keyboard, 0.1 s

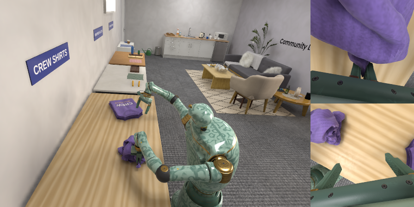R -44 756 1311, -27 93 -26, -68 0 73, 110. L -27 947 916, -1 100 1, 100 1 3, 7. Base. Camera 1781, 4 46 88, 100 -9 0

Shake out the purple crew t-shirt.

R> f1 s2 k1 q1 L> d1 r16 s2 i1 x2
